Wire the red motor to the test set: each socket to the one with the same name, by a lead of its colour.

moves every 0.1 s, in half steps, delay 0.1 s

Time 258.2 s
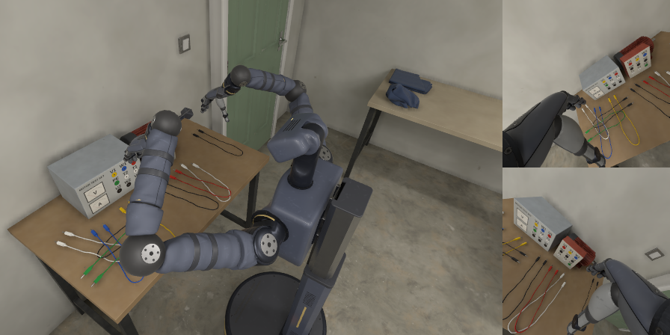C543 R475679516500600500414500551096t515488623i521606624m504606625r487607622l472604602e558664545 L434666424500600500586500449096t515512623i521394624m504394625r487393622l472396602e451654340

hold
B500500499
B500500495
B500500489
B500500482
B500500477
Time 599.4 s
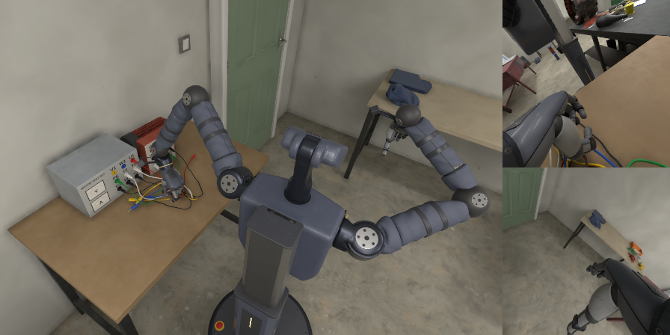C543 R642679480500600500549500587096t515488623i521606624m504606625r487607622l472604602e672664398 L429761471486598484426500567006t518469606i518439607m506457573r490460566l479461559e460649493

Lt500500501i500498501m500500501r499500500
L499498502500502500500r499500500
L495494503500510500500t500501500r500500501
L491490505500520500500
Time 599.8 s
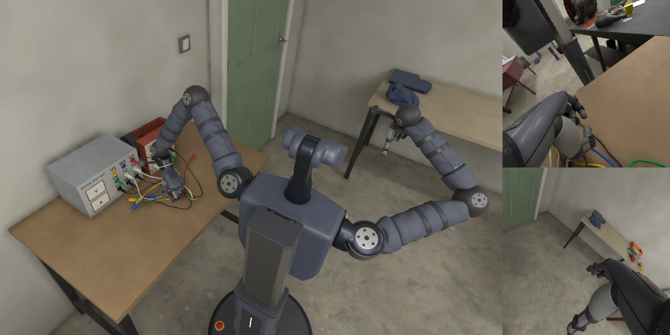C543 R642679480500600500549500587096t515488623i521606624m504606625r487607622l472604602e672664398 L428760471486598485428501569006t518468607i518438608m506457574r490460566l479461559e461648494

L488484506499528502500
L487482507499534502500
L484482507500536500500
L482484509500536500500r500500499
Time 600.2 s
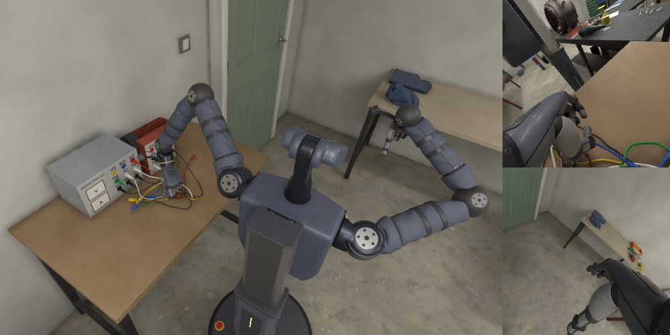C543 R642679480500600500549500587096t515488623i521606624m504606625r487607622l472604602e672664398 L426757473483598487443500582006t518468606i518438608m506457574r490460567l479461559e465647495

L481488511502536501500
L482494509500536500500
L484496510500536500500e514494501
L484500510500536500500e514494501
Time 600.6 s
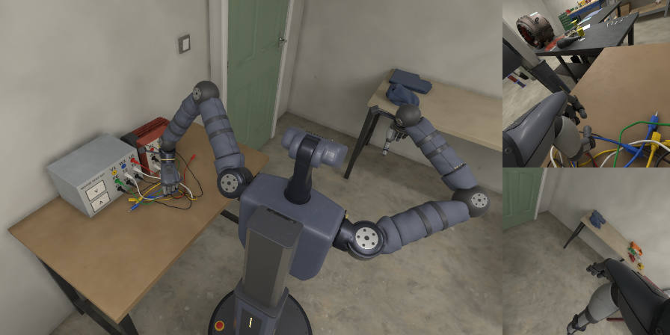C543 R642679480500600500549500587096t515488623i521606624m504606625r487607622l472604602e672664398 L422755475480598493467500595006t518468606i518438608m506457574r490460566l479461559e469645495

L484502510500538500500e515498504
L484506510500536500500e515500507
L486512512500534500500e508506509
L486516512499532502500
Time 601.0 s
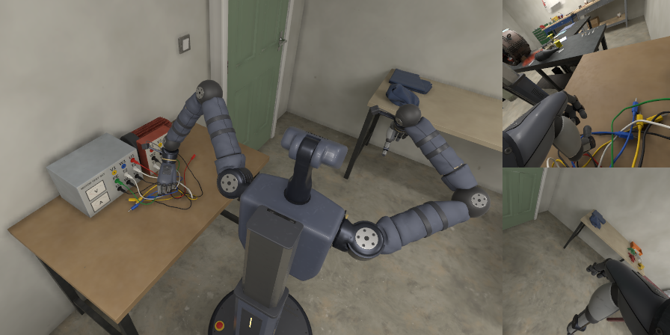C543 R642679480500600500549500587096t515488623i521606624m504606625r487607622l472604602e672664398 L418756478479598499494500600006t518468606i518438608m506457574r490460566l479461559e472644496

L488522508500526500500
L491524505500516500500
L495516503500508500500
hold
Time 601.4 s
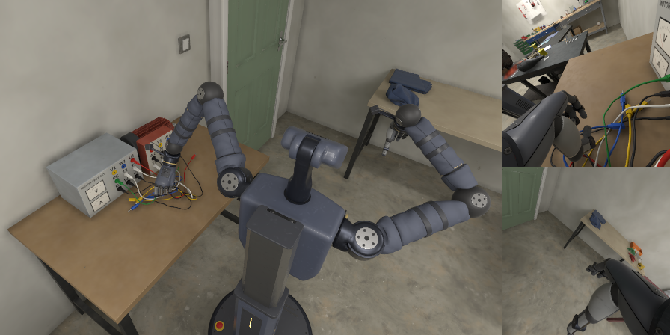C543 R642679480500600500549500587096t515488623i521606624m504606625r487607622l472604602e672664398 L416761479479598502510501599006t518468606i518438608m506457574r490460566l479461559e473647499

hold
L501498498
hold
hold
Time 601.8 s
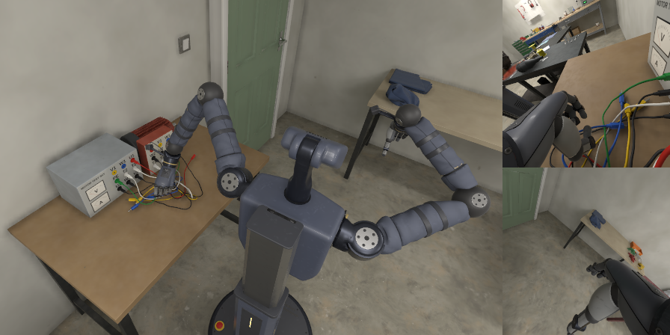C543 R642679480500600500549500587096t515488623i521606624m504606625r487607622l472604602e672664398 L416761480479598502511500599006t518468606i518438608m506457574r490460566l479461559e473648499

L500510500500502500500
L498522499500504500500
L498528499500504500500
L497530500500504500500
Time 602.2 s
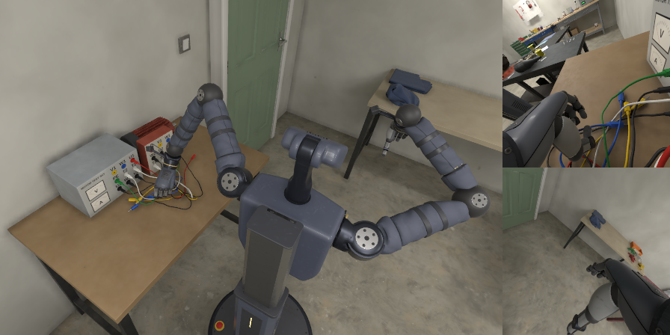C543 R642679480500600500549500587096t515488623i521606624m504606625r487607622l472604602e672664398 L416764480479598502513500599006t518468606i518438608m506457574r490460566l479461559e472650501

L498528499
L500524500
hold
L500504500
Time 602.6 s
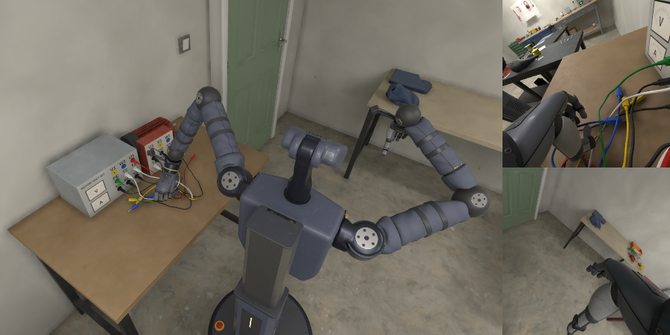C543 R642679480500600500549500587096t515488623i521606624m504606625r487607622l472604602e672664398 L416769479479598502514501599006t518468606i518438608m506457574r490460566l479461559e471655503

hold
hold
Lt500496500i500504500
Lt500495500i500505500
Li500505500
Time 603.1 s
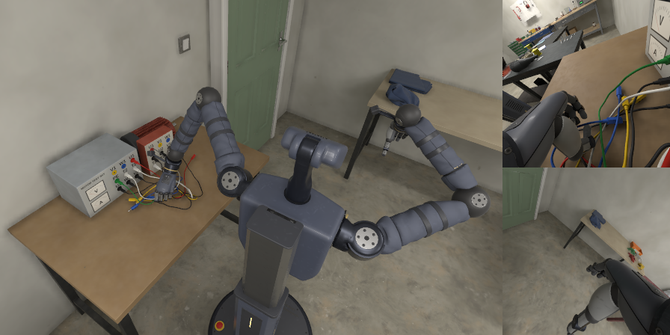C543 R642679480500600500549500587096t515488623i521606624m504606625r487607622l472604602e672664398 L416769480479598502514501599001t518465606i518441608m506457574r490460566l479461559e470655503

Li501505500
Li501505500
Lt500499500i501505499
Lt500498500i500505499
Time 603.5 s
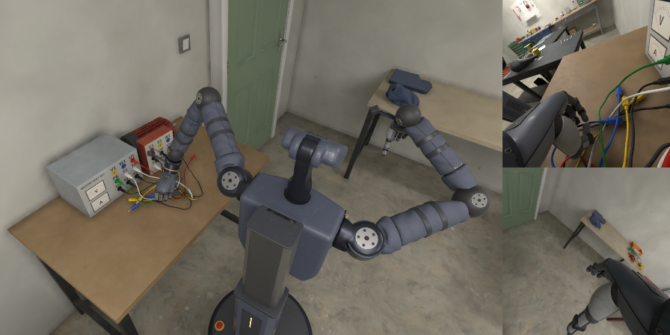C543 R642679480500600500549500587096t515488623i521606624m504606625r487607622l472604602e672664398 L416769480479598502514501599000t518463606i519447608m506457574r490460566l479461559e470655503

Lt500497500i500505499
L501498498t500496500
L507496498t500495500i501504499
L511492499t500495497i501506496m500500499
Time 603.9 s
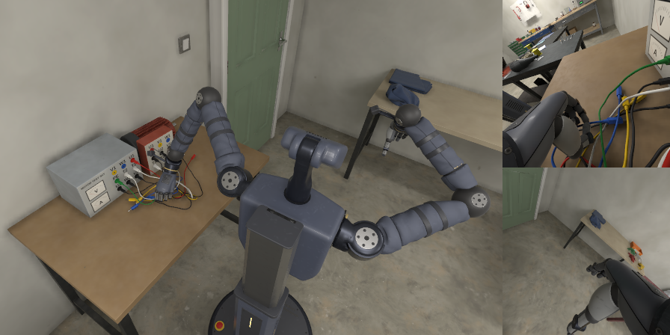C543 R642679480500600500549500587096t515488623i521606624m504606625r487607622l472604602e672664398 L416769479479598502514501599000t517462608i519448609m506457574r490460566l479461559e471654503

L518488497t501489493i502511492m500500497r500500497l500500497
L521484493500498500500t502485490i503515489
L526482493m500500497r500500497
L530480488500496500500m500500497r500500497l501499498
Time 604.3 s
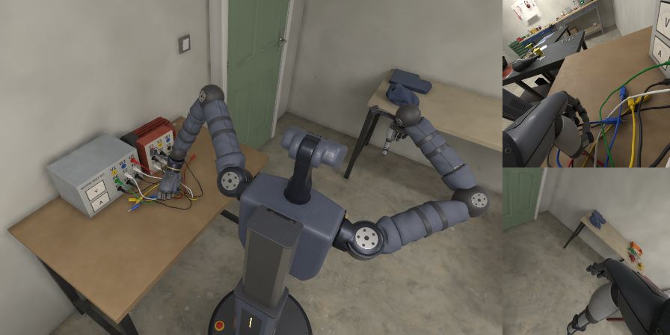C543 R642679480500600500549500587096t515488623i521606624m504606625r487607622l472604602e672664398 L420766479479598502514500599000t518461607i520449609m506457572r490460563l479461557e473652502

L534480483500492500500m500500497l501499498
L533482481500490500500m500500497r500500497l501499498
L530486475500488500500m500500497r500500497l500500498
L528490468500486500500m500500497l500500498
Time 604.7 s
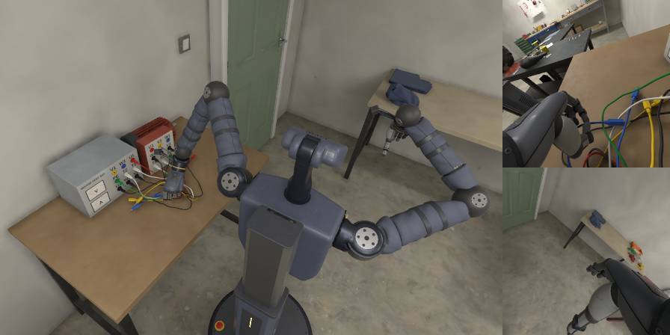C543 R642679480500600500549500587096t515488623i521606624m504606625r487607622l472604602e672664398 L427762474479598501507500600000t518461607i520449609m506457567r490460560l479460554e479646501

L522496463500484500500m500500497r500499498l500500498
L513504462500482500500m500500497r500499498l500499498
L504510460500478500500m500499498
L498514460498478499500r500499499
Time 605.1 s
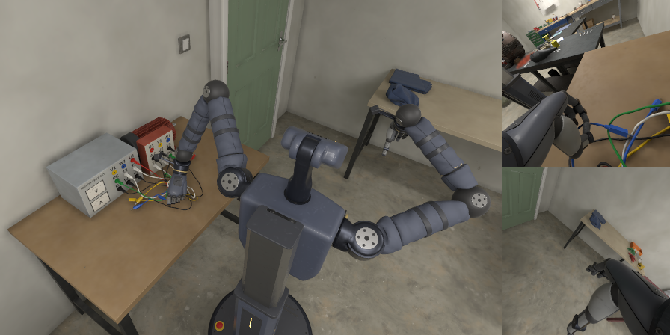C543 R642679480500600500549500587096t515488623i521606624m504606625r487607622l472604602e672664398 L430763466478598499493500600000t518461607i520449609m506456564r490459557l478459552e476646499

L500520464498482499500m500499499l500499499
L505528471500486500500r499499499
L511534483500488500500r499499499
L513538493500492500500r499498499
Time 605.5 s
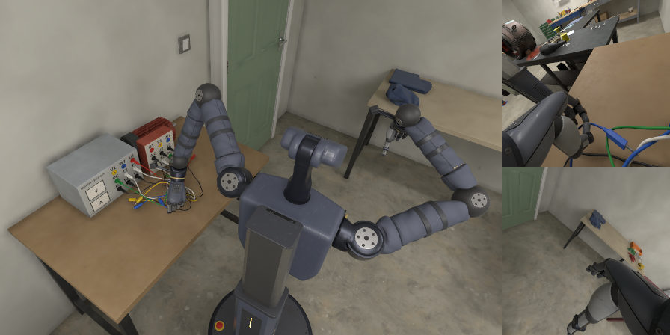C543 R642679480500600500549500587096t515488623i521606624m504606625r487607622l472604602e672664398 L431768460479598496482500598000t518461607i520449609m506455563r490458556l478458551e470651500

L514538498500496500500
L512536502r500499500
L509532502
L509526502
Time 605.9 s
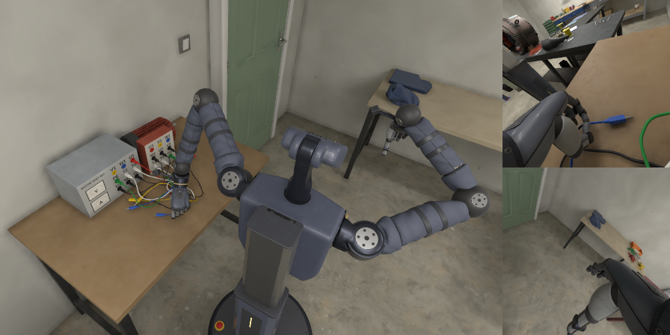C543 R642679480500600500549500587096t515488623i521606624m504606625r487607622l472604602e672664398 L434776460479598495480500598000t518461607i520449609m506455563r490457556l478458551e468658503

L507520501
L504514501
hold
hold
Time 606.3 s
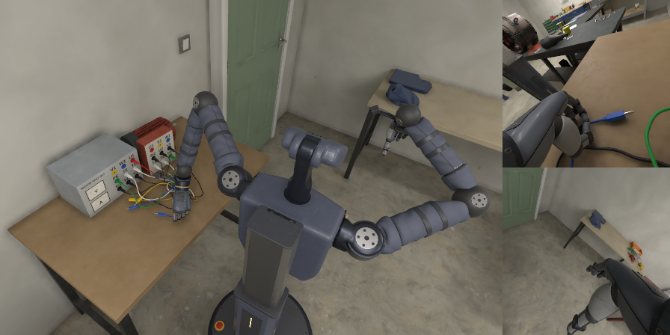C543 R642679480500600500549500587096t515488623i521606624m504606625r487607622l472604602e672664398 L435779460479598495480500598000t518461607i520449609m506455563r490457556l478458551e467660504

hold
L500500500
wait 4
L500500500
hold
hold
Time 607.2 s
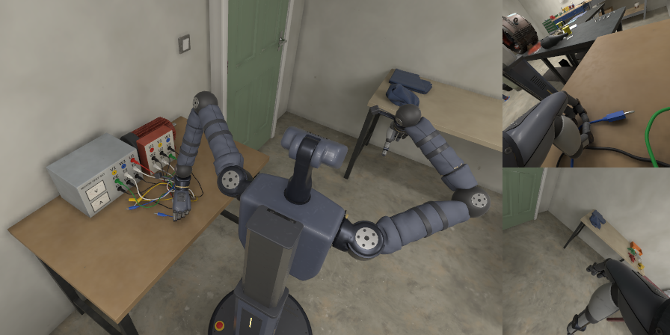C543 R642679480500600500549500587096t515488623i521606624m504606625r487607622l472604602e672664398 L435779460479598495480500598000t518461607i520449609m506455563r490457556l478458551e467660504

hold
Lt501487492i502512491m500500501r500500501l500501501
Lt501494495i501504495m500501505r500501502l501502503
Lt500503498i499494498m500501509r500501505l501502506
Lt500506500i499491500m500499507r500502505l501502507
Lt500507501i498491501m500500506
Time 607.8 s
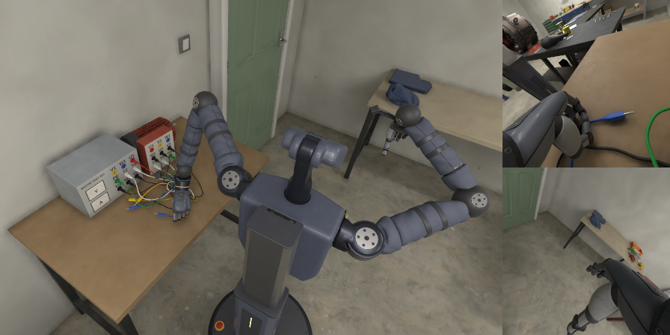C543 R642679480500600500549500587096t515488623i521606624m504606625r487607622l472604602e672664398 L435779460479598495480500598000t518462605i519446607m506456570r490458560l479460555e467660504

Lt500504501r500500502l500500503
Li500499500m500500502r500500502l500500502
Lm500500501r500500502
Li500501500r500500502
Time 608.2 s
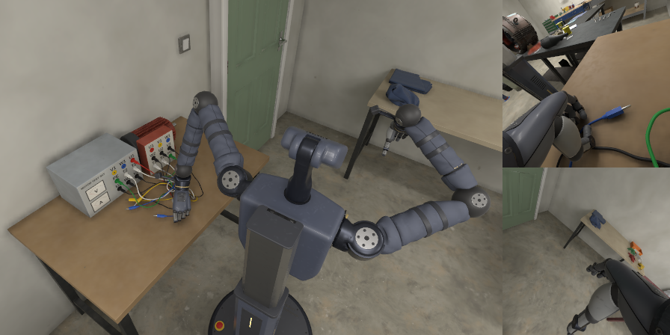C543 R642679480500600500549500587096t515488623i521606624m504606625r487607622l472604602e672664398 L435779460479598495480500598005t518467606i518439608m507456574r490459564l478461560e467660504

Lr500500502
hold
Lr500501501
hold
L496500499
L487502500
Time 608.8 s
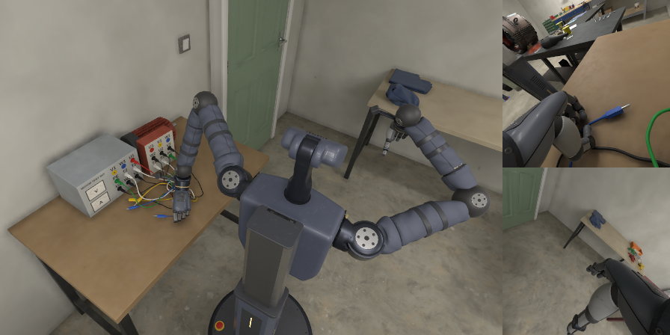C543 R642679480500600500549500587096t515488623i521606624m504606625r487607622l472604602e672664398 L435779460479598495480500598005t518467606i518439608m507456574r490460566l478461560e467660504

L480504499501498498500
L477504500
L476502498
L474502500
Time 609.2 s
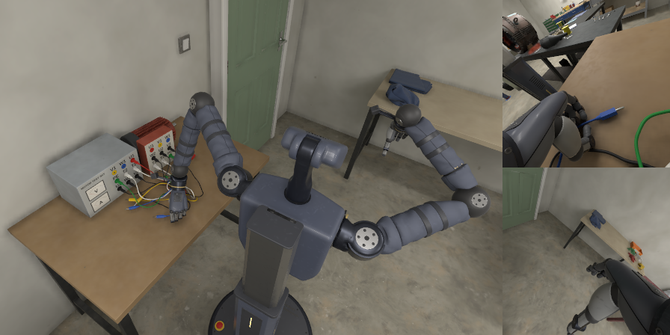C543 R642679480500600500549500587096t515488623i521606624m504606625r487607622l472604602e672664398 L431779460480598496479500598004t518467606i518440608m507456574r490460566l478461560e464660503

L476504501500498500500i500499500
L476504501
L482504501
Lt500500501
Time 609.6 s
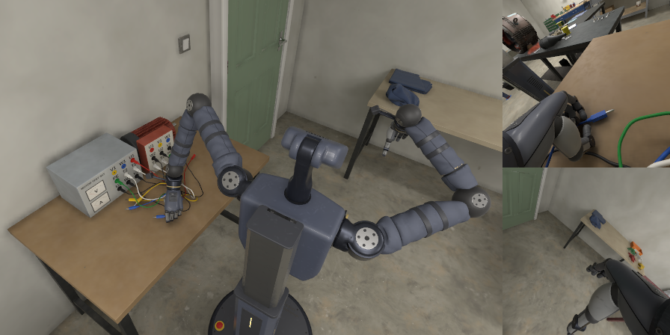C543 R643679480500600500549500587096t515488623i521606624m504606625r487607622l472604602e672664398 L426779460480598495478500598004t518467606i518439607m507456574r490460566l478461560e461661502

hold
Lt500501502
hold
L496502499i499500501
L493502499
L493502499t500496501i500505501
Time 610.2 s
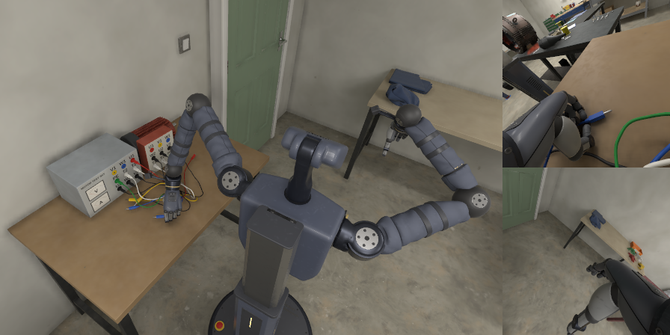C543 R643679480500600500549500587096t515488623i521606624m504606625r487607622l472604602e672664398 L425779460480598496478500598004t517466606i518439608m507456574r490460566l478461560e460661501

L496502499t500496500
Li501505500
Li501506500
Lt501499498i501504497l500500499
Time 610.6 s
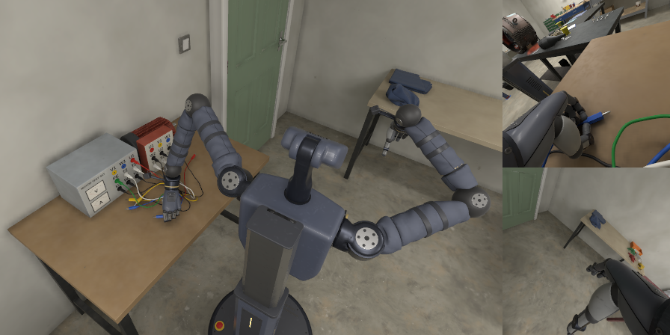C543 R642679480500600500549500587096t515488623i521606624m504606625r487607622l472604602e672664398 L424779460480598495478500598000t517463606i519444608m507456574r490460566l478461560e460661501

Lt502490493i502511492m500500497r500500498l501500498
Lt503481487i504519486r500500497l501500497
Lt502484491i502516490m500500497r500500497
L500492500t501489495i500511494m500500497r500500497l501499497
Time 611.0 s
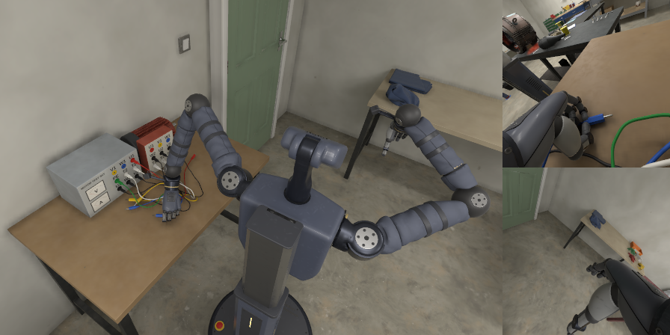C543 R642679480500600500549500587096t515488623i521606624m504606625r487607622l472604602e672664398 L424779460480598496478500598000t517462605i520447606m507456571r490460563l479461557e460661501

L500480500t502492496i501508496m500500497r500500497
L502464501t502491496i501509495m500500497r500500497l500500498
L502446504m500500497r500500497l500500498
L501430508503504500500
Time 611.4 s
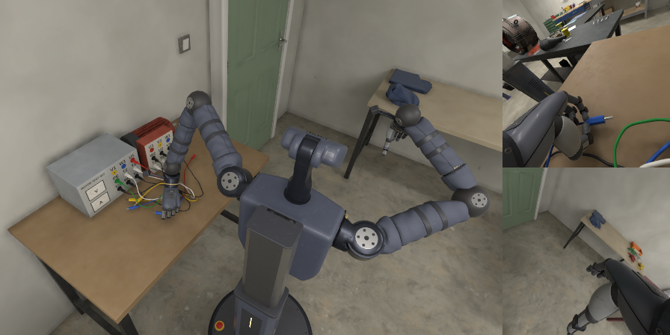C543 R642679480500600500549500587096t515488623i521606624m504606625r487607622l472604602e672664398 L424774460480598496478500598000t517462605i522447607m507456568r490460560l479460555e462658500

L502416514504508498500m500500497r500499497l500499498
L505412529503512497500
L509420553503516497500t502489494i499510494m500500497l500499498
L512440574505520497500t502487493i499512493m500499498r500499499
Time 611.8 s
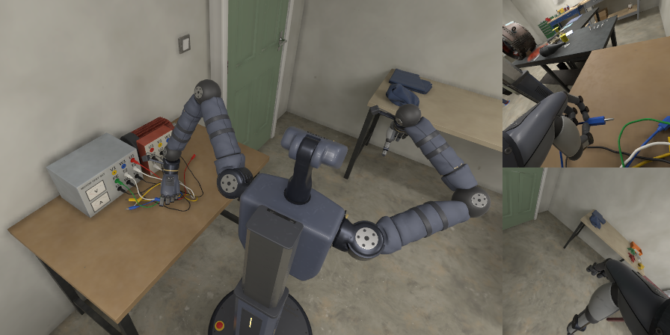C543 R642679480500600500549500587096t515488623i521606624m504606625r487607622l472604602e672664398 L425754467482598500486498599000t517462605i521447607m507456564r490459557l478459552e474640493

L514466591507524495500t503485491i501515490l500499499
L515482599508526493500t504483490i504517489r499498499e522484492
L515488602508528493500t503486493i503513492m500499499l500499499e515490494
L515490602508528493500t502490495i502510494
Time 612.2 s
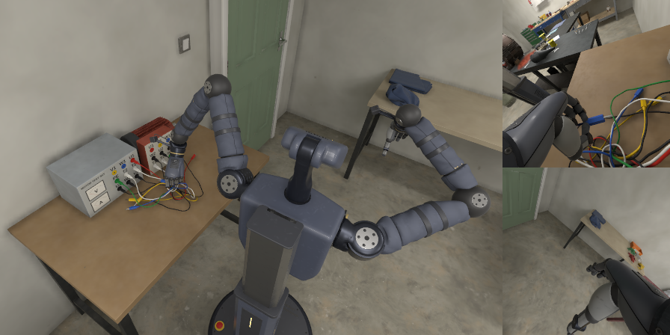C543 R642679480500600500549500587096t515488623i521606624m504606625r487607622l472604602e672664398 L429749485486599507502493600000t516462605i519447607m507455563r490458556l478458551e480636492

L515490602508528493500
L515490602508528493500
L515490602508528493500
L516490598508526493500
